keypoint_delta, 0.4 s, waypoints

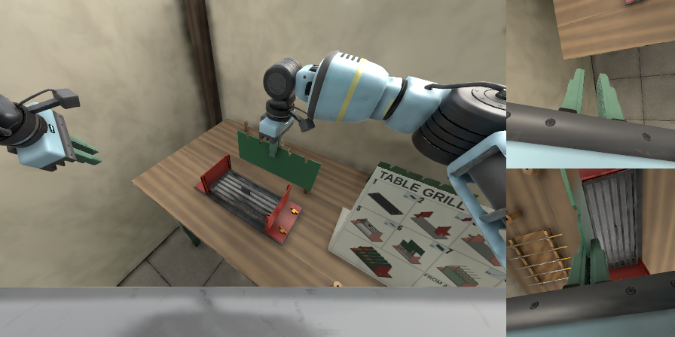R 64 342 395, -1 100 0, -57 -1 -82, 3. L -382 271 299, -1 89 47, 50 41 -77, 18. Base. Head 0 47. Camera 585, 0 73 69, 100 0 0

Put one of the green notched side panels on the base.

R369508434498500494504500502 L500500500 B500500500 E499499
